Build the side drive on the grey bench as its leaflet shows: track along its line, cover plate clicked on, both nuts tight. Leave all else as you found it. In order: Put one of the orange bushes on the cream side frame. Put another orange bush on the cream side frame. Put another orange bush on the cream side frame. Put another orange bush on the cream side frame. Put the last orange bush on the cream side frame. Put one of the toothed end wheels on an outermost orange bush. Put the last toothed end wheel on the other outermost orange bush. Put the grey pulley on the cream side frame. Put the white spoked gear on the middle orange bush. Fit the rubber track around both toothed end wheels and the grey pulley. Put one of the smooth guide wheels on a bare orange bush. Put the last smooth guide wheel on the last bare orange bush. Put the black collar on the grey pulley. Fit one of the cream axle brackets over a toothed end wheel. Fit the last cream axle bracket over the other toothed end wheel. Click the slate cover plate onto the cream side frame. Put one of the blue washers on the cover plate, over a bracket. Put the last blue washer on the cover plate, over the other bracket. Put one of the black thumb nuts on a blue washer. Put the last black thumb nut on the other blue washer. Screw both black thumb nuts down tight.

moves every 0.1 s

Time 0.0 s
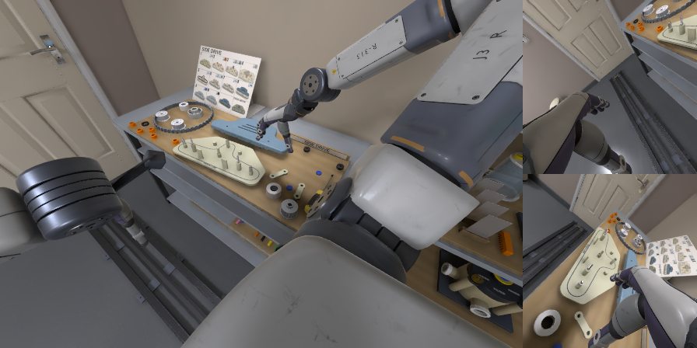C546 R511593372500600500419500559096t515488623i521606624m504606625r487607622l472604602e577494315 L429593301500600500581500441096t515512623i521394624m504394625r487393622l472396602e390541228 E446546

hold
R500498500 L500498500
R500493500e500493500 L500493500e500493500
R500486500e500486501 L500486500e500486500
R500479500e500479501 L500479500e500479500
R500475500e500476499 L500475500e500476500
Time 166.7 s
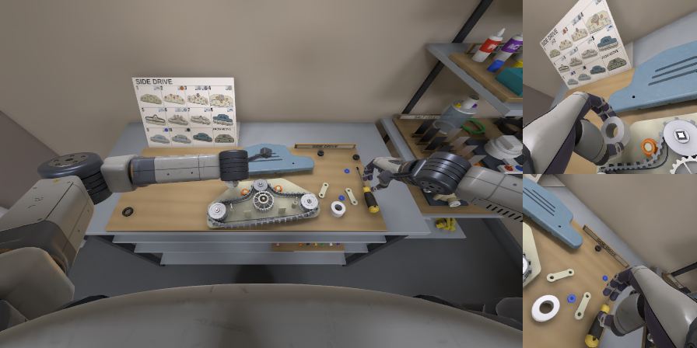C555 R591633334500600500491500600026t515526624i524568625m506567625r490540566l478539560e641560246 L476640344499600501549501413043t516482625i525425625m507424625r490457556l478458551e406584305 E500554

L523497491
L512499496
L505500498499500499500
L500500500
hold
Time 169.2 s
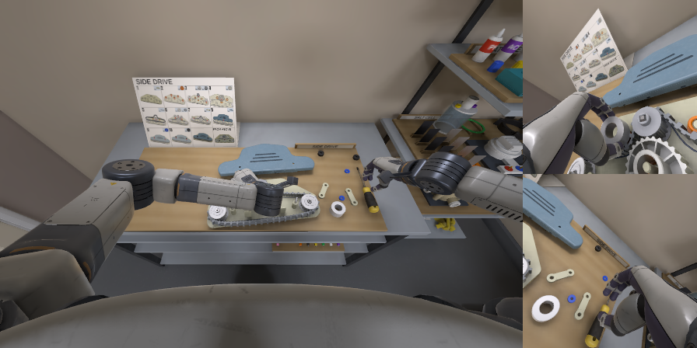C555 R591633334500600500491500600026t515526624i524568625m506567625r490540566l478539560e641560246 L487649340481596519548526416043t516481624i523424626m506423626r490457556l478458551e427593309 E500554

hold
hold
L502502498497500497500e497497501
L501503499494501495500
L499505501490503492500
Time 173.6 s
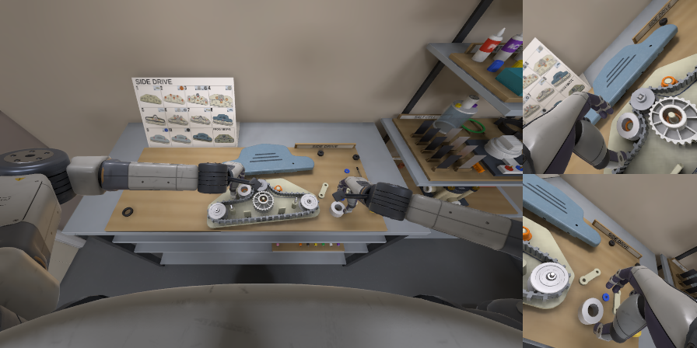C555 R571646326500600500509500600062t515508624i524585625m506585625r490540566l478539560e636576255 L477644340499600500483500402066t515495624i523414626m506414626r490460562l478460556e395577301 E500554

R499505499 L447494492500491500500t500496500r500499503l500500502e462486472
L444500491499490500500r500500502e461489466
L443501491499490500500l501500502e462489462
L444500491500490500500r500501501e466488461
L443500491500490500500r500501501l500500501e468486459
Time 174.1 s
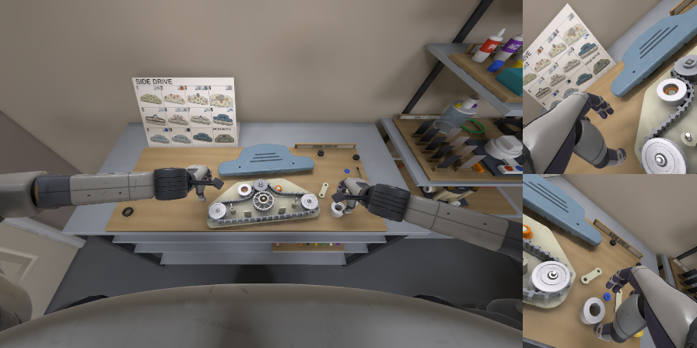C555 R571647325500600500509500600062t515508624i524585625m506585625r490540566l478539560e636576255 L450644336499600500500500400062t515491624i523414626m506414626r490460565l479460559e376570285 E500554

L444500491500491500500l500501501e472486458
L443500492500491500500r500500501e475485457
L444500492500490500500e479486458
L443500491500490500500e483485459
L444500491500490500500
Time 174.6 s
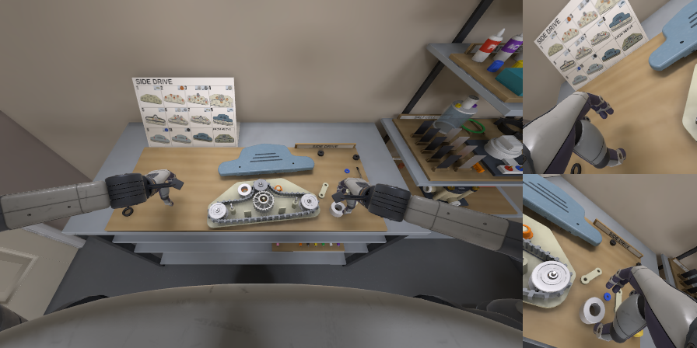C555 R571647325500600500509500600062t515508624i524585625m506585625r490540566l478539560e636576255 L421644331500600500516500401062t515491624i523414626m506414626r490460566l478461560e364563263 E500554

L443500491500490500500
L443500492500490500500
L444500492500490500500
L444501492500490500500
L444502492500491501500
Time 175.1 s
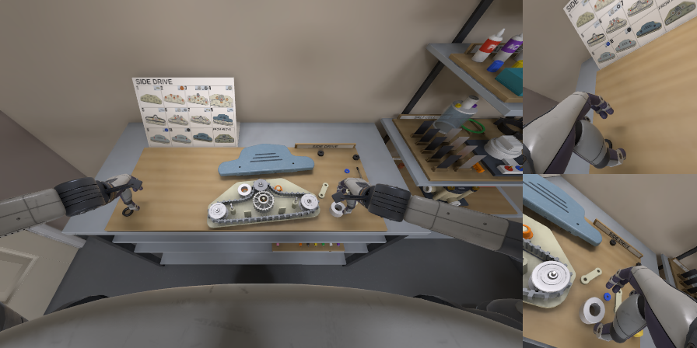C555 R571647326500600500509500600062t515508624i524585625m506585625r490540566l478539560e636576255 L393644327500600500533500406062t515491624i523414626m506414626r490460566l478461560e360556245 E500554

L449507492500491501500
L456514493500492500500
L471518496500495500500
L485518498
L497512500
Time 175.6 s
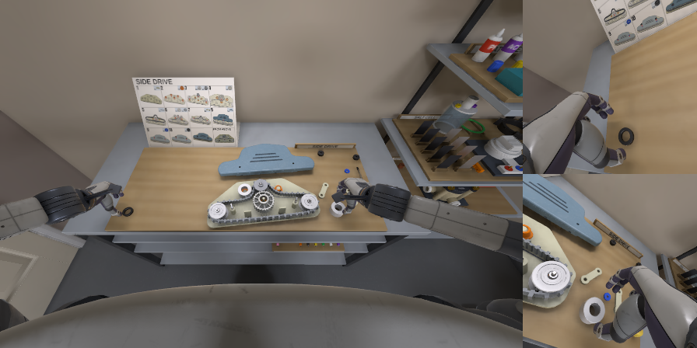C555 R571647326500600500509500600062t515508624i524585625m506585625r490540566l478539560e636576255 L378650325500600500541500409062t515491624i523414626m506414626r490460566l478461560e359554240 E500554

hold
hold
hold
hold
R500509500 L500500500
R500517499
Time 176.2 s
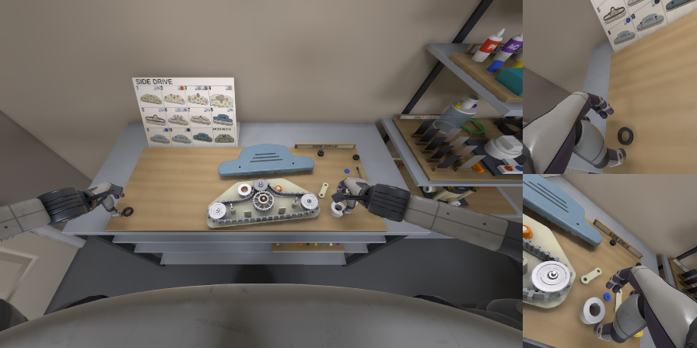C555 R571648326500600500509500600062t515508624i524585625m506585625r490540566l478539560e636577256 L377651325500600500541500409062t515491624i523414626m506414626r490460566l478461560e359555241 E500554

R500523499
R500523499
R500521499
R500517499
R500510500
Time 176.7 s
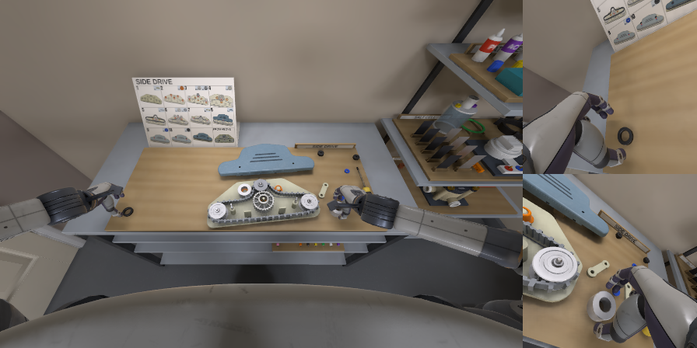C555 R571658325500600500509500600062t515508624i524585625m506585625r490540566l478539560e634582256 L377651325500600500541500409062t515491624i523414626m506414626r490460566l478461560e359555241 E500554

hold
hold
hold
Rt500506500i500494500m500495500
hold
Rt500506500i500494500m500495500
